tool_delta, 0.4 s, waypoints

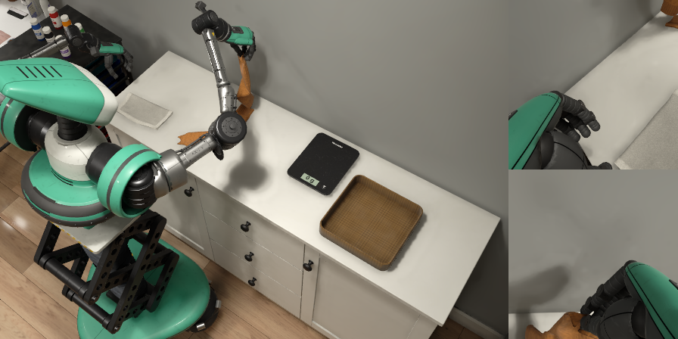R -93 1229 1338, 5 100 8, 91 -7 40, 0, tips 15 38 125, 21 51 126, 4 50 125, -12 47 122, -28 49 110. L -544 1391 1435, 10 98 -15, -79 -2 -62, 40, tips 15 -19 124, 21 -74 125, 4 -74 125, -13 -75 122, -28 -77 109. Base. Camera 2328, -4 82 58, 100 5 0

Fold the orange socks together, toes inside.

R500500500500500500501t501517495i499491497m500496498r500500500l500500500 L500500500500500500501t500500500i500499501m500500500r500500500l500500500 B500500500
